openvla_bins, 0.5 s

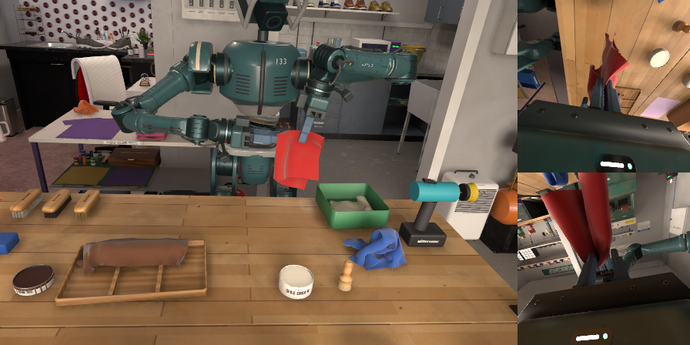R 48 -95 952, 99 10 8, -3 -43 90, 27. L 116 -94 945, -26 87 41, 3 43 -90, 3. Base. Camera 604, 6 -90 -43

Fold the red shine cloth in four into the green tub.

133 128 129 128 128 128 51 128 128 128 128 128 128 12 128 128 128
